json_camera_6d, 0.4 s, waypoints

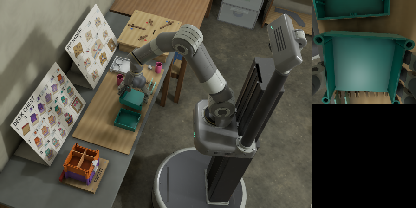R -117 -47 2019, -9 63 77, -91 -37 19, 106, tips 0 -68 176, 30 62 178, 0 62 178, -30 62 178. Base. Camera 1608, 9 -63 -77
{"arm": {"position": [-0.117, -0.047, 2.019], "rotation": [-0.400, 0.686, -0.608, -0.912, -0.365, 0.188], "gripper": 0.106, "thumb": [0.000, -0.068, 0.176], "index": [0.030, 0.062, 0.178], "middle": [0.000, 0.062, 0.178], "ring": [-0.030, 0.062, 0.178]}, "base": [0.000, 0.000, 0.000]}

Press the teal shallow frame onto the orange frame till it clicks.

{"arm": {"position": [-0.152, -0.024, 1.920], "rotation": [-0.625, 0.570, -0.533, -0.775, -0.533, 0.340], "gripper": 0.091, "thumb": [0.000, -0.024, 0.171], "index": [0.030, 0.037, 0.177], "middle": [0.000, 0.039, 0.177], "ring": [-0.030, 0.037, 0.177]}, "base": [0.000, 0.000, 0.000]}
